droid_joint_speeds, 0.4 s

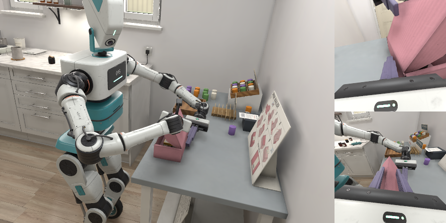R joints 60 46 -61 96 -50 59 -52, 458 -22 1036, -9 93 -36, 97 1 -23, 43. L joints 63 30 -81 61 -36 64 -95, 519 8 893, -14 -91 -38, -99 15 2, 0. Torso joints 372. Base. Camera 623 -1055 1554, -19 89 -42, 97 24 7

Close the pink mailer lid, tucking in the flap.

[-0.34, 0.31, 0.07, 0.61, -0.35, -0.53, -0.51, 0.67, 0.00, 0.00, 0.00, 0.00, 0.00, 0.00, -0.01, 1.00, 0.003, 0.000, 0.000, 0.000]
